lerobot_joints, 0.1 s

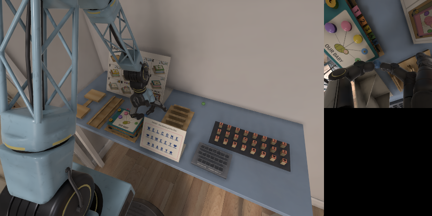R joints -6 30 -2 128 0 21 42, 561 29 868, 2 -2 -100, 79 -61 3, 12, tips 0 -21 158, 30 107 170, 0 15 161, -30 107 170. Torso joints 506. Base. Camera 51 -281 1540, 63 26 -73, 34 -94 -4
{"j1.pos": -5.9, "j2.pos": 29.9, "j3.pos": -2.2, "j4.pos": 128.4, "j5.pos": -0.2, "j6.pos": 20.7, "j7.pos": 42.1, "grip.pos": 8, "thumb_x.pos": 0.0, "thumb_y.pos": -20.7, "thumb_z.pos": 158.4, "index_x.pos": 30.3, "index_y.pos": 107.0, "index_z.pos": 170.1, "middle_x.pos": 0.0, "middle_y.pos": 14.8, "middle_z.pos": 160.8, "ring_x.pos": -30.3, "ring_y.pos": 107.3, "ring_z.pos": 169.6, "t1.pos": 505.9, "forward.pos": 0.0, "left.pos": 0.0, "turn_left.pos": 0.0}

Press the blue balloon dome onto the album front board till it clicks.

{"j1.pos": -9.2, "j2.pos": 29.8, "j3.pos": -2.6, "j4.pos": 130.1, "j5.pos": 0.4, "j6.pos": 19.3, "j7.pos": 44.9, "grip.pos": 0, "thumb_x.pos": 0.0, "thumb_y.pos": -9.3, "thumb_z.pos": 151.9, "index_x.pos": 30.3, "index_y.pos": 104.3, "index_z.pos": 171.9, "middle_x.pos": 0.0, "middle_y.pos": -3.2, "middle_z.pos": 149.7, "ring_x.pos": -30.3, "ring_y.pos": 105.2, "ring_z.pos": 170.5, "t1.pos": 505.9, "forward.pos": -0.2, "left.pos": 0.1, "turn_left.pos": 0.0}
